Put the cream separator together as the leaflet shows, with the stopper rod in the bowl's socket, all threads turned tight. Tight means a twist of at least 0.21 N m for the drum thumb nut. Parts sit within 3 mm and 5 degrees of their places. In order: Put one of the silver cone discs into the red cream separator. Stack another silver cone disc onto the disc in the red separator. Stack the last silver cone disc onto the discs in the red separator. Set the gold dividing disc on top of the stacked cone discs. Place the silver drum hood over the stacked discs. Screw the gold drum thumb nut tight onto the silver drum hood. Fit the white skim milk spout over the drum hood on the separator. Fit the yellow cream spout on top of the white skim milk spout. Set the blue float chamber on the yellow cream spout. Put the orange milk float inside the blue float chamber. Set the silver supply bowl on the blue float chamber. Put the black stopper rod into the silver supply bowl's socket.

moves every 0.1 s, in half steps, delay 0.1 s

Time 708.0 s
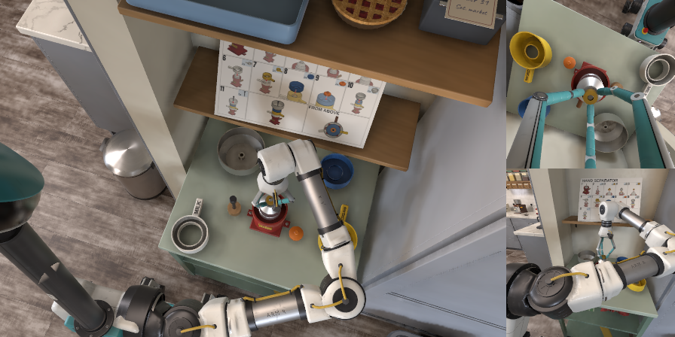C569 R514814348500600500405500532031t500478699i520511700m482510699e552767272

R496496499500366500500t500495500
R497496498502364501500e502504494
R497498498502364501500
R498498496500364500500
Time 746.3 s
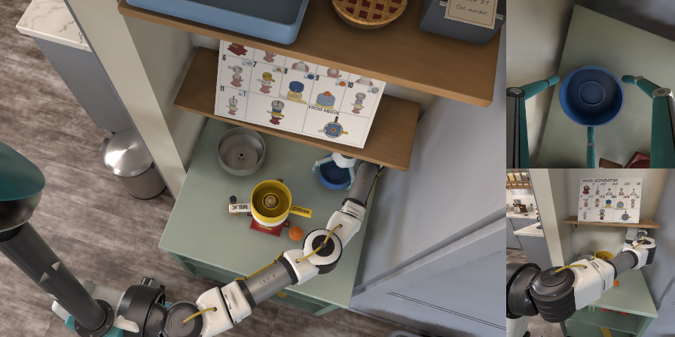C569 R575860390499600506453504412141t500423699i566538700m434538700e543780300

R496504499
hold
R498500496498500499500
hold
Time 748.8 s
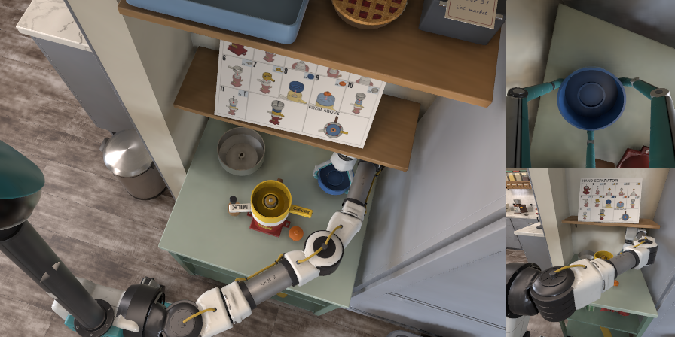C569 R574860382501600500452500412118t500436699i557533699m443533700e544779299

R477490369500502500500
R474484370
R473464383499502502500
R474434398
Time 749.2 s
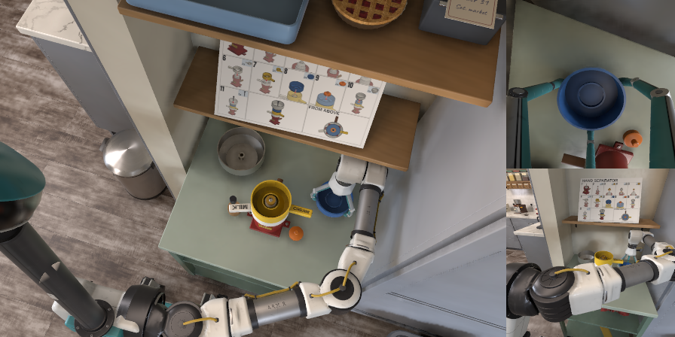C569 R571859361502600501451501413118t500436699i557533699m443533700e553778275

R478404425499502502500
R482380452
R483368479499502502500
R483362496e499466516
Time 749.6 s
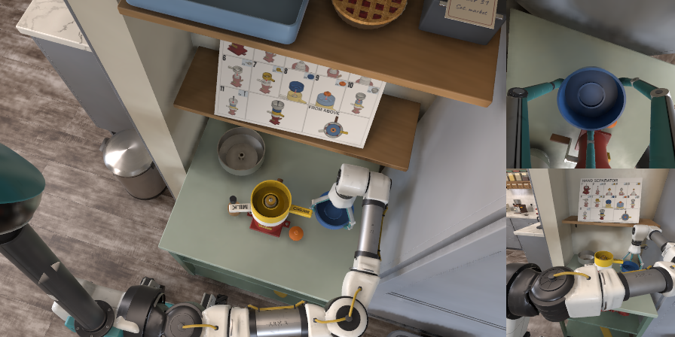C569 R568846349501600501450502413118t500436699i557533699m443533700e555777259

R480362508
R476362515
R464370514497498501500t500522500m532483498
R451384513498494499500
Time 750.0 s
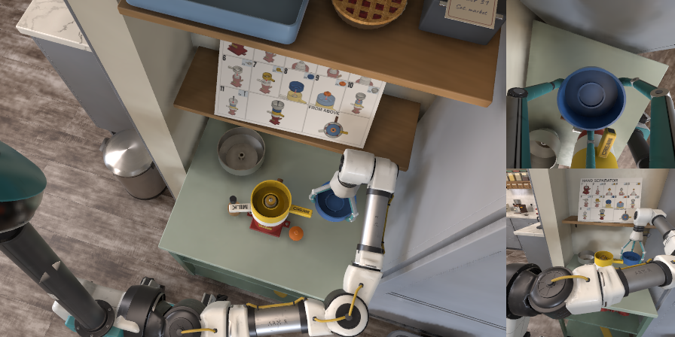C569 R565820350500600501450501413118t500436699i557533699m443533700e554771262

R430402508498492499500
R406418500500488500500
R385434495500484500500
R372448489500482500500
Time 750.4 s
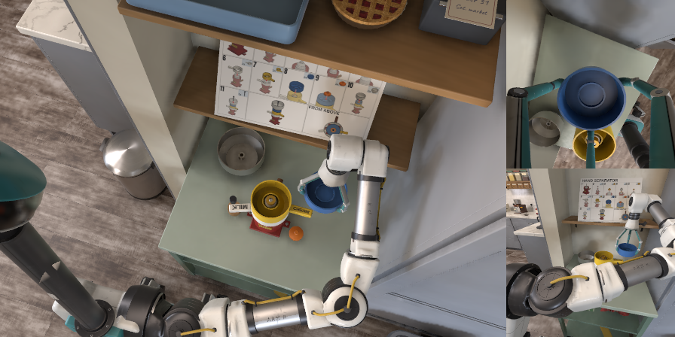C569 R553804351501600501455501411118t500437699i558533699m443533700e553766268

R367460486499482502500
R366470485499482502500e497486519
R371484483499484502500e497488519
R381498483499484502500e497492515
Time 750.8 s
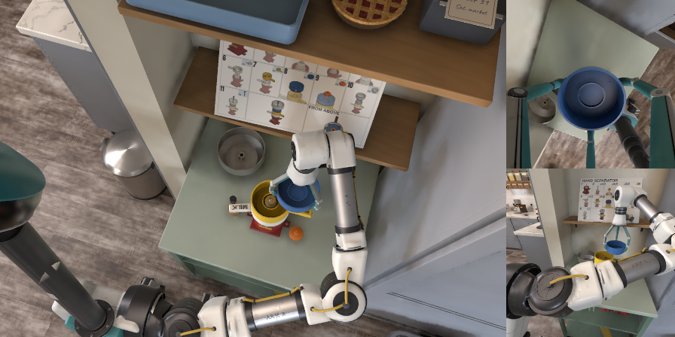C569 R531798350501600501464501407118t500437699i558533699m443533700e552763271

R405510487499488502500e497498512
R435518490499492502500
R461516493i468482498
R479514495
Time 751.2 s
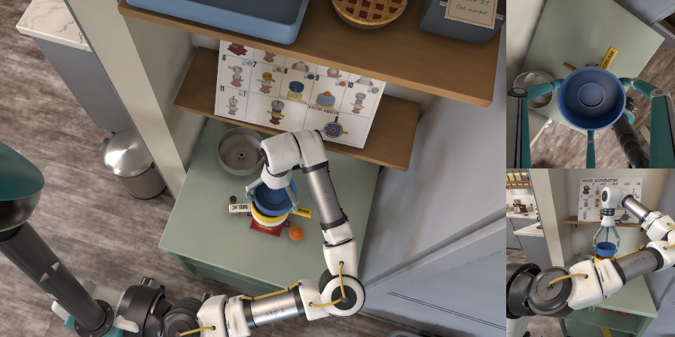C569 R516800348501600500470501404118t500437699i558533699m443533700e551762274

R489508498
hold
R497498498500498500500
hold
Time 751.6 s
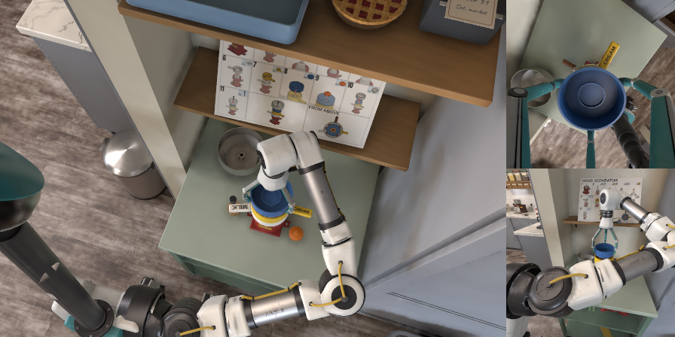C569 R514802347500600500471500404118t500437699i557534699m443533700e551762274

hold
hold
R497506501
R497516501
R497520501
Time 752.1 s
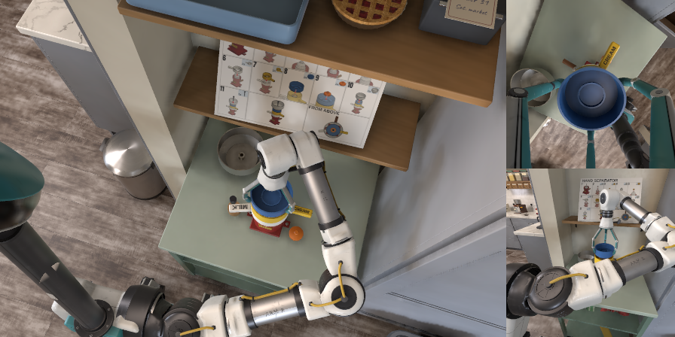C569 R514802347500600500472500404118t500437699i557534699m443533700e551762274

R497518501
R497514501
R498512499
R498508499
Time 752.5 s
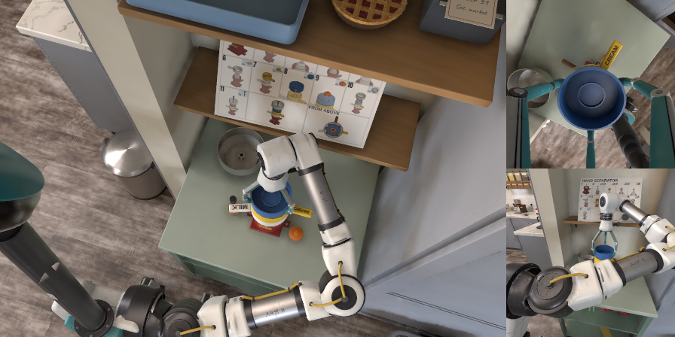C569 R514806348500600500472500404118t500437699i557534699m443533700e552764274

R497506498
R497502498
hold
hold
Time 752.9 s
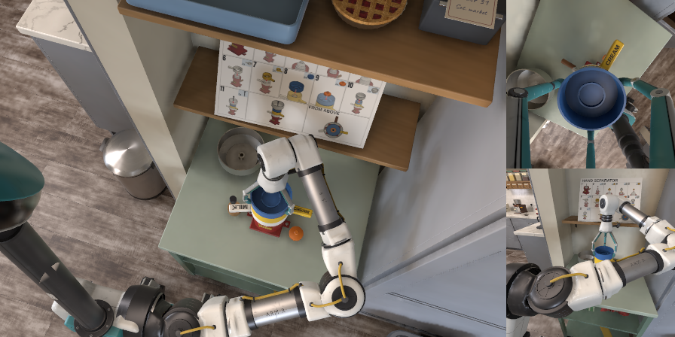C569 R514807348500600500472500404118t500437699i557534699m443533700e552764273

Rt500517500i475487499m524488499
Rt500506500i492495500m508496500
R497496498t500499500i501500500m499500500
Rt500498500i501500500m499500500
Rt500498500i501500500m499500500
R498494499t500498500i501501500m499501500
R498482499t500493500i504503500m495503500
R498468499t500490500i508504500m492505500
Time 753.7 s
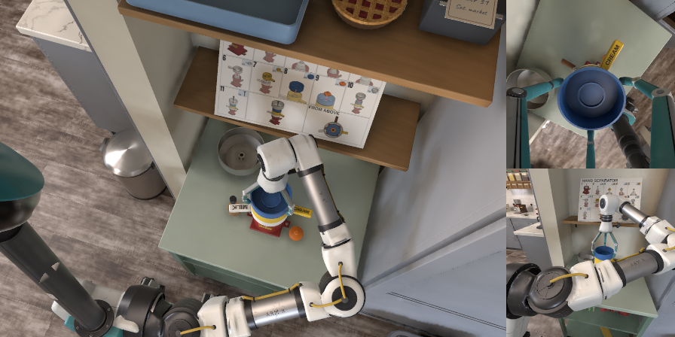C569 R514807348500600500472500404125t500433699i560535699m440535699e552764273

R497456498i505503500m494503500
R496450499t500497500i502500500m498501500
R496456499
R496466499
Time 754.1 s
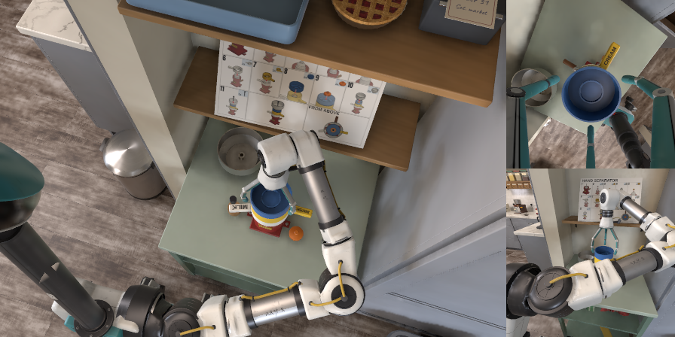C569 R514801348500600500472500404140t500424699i566538699m434538699e551762275

R498478499
R498484499
hold
R497494498
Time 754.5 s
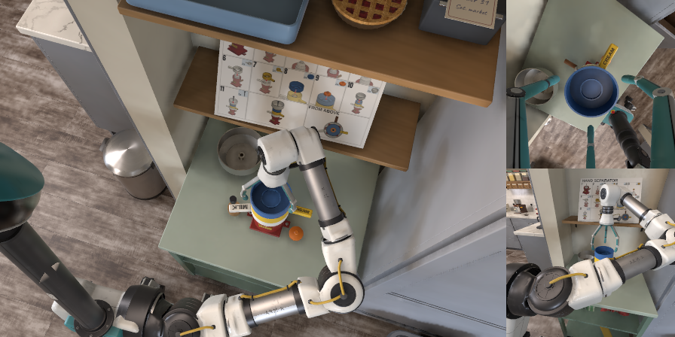C569 R514797348500600500472500404140t500424699i566538699m434538699e551761276

hold
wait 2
R505494482501510506500t500504500i497499500m503498500
R514492461501524513500t500510500i492496500m507496500
R530490431503544521500t500513500i489494500m511494500
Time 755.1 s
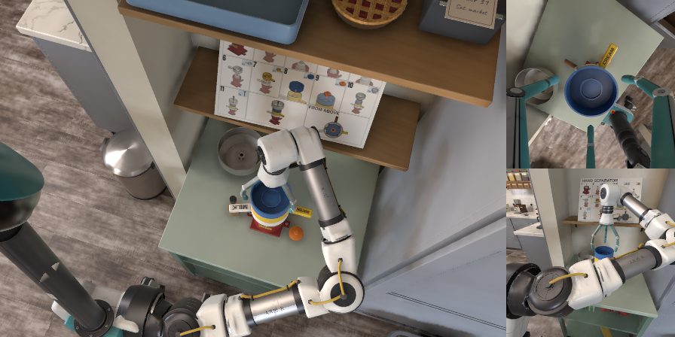C569 R514796347500600500471500404138t500425699i566537699m435538699e551761275

R538492407504558527500t500513500i489494500m511494500
R543508394505570525500t500513500i489494500m511494500
R541528393503576521500t500513500i489494500m511494500
R536556404500580517500t500513500i489494500m511494500
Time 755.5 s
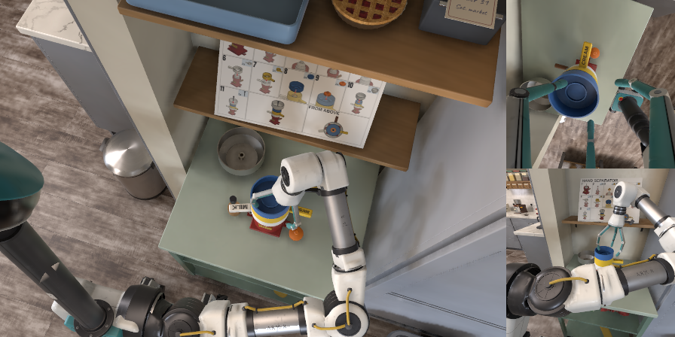C569 R520796334487599505443497418105t500443699i551530699m448530699e554768258

R530580419498582513500t500512500i489494500m510494500
R526598440499584509500t500512500i490494500m510494500e479558373
R522608460499584504500t500512500i490494500m510494500e473550393
R518612481499586502500t500512500i490494500m510494500e475544411
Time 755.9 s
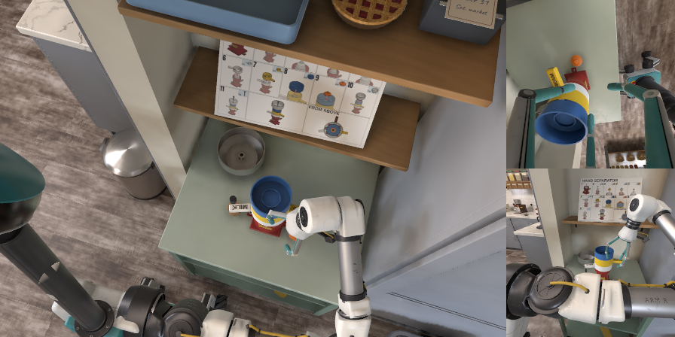C569 R526808320483598513412491453072t500460699i537522699m462522699e552778234

R516614494499586502500t500511500i490494500m510494500e477532427
R513614502499586502500t500511500i490494500m510494500e480524443
R514612507502586501500t500504500i490494500m510494500e481516456
R514610514502586501500t500504500i496498500m504497500e489508473
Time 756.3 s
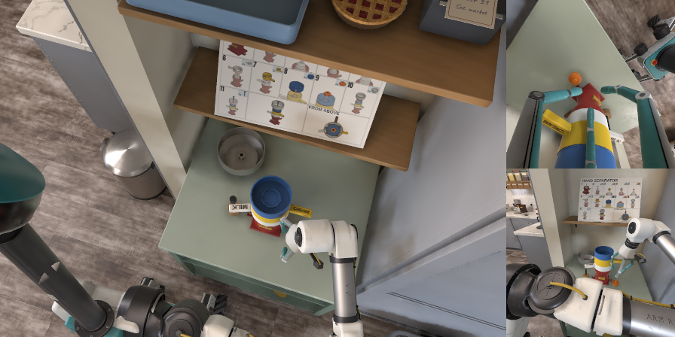C569 R530828319490598519401489502041t500476699i524514699m475515699e548784221

R515604520502584501500i497498500m504498500e496502492
R515590527500578500500t500506499i494496498m506497498
R515574532500570500500t500501500i499499500m502499500
R513550531501554498500t500505498i494496498m506496498
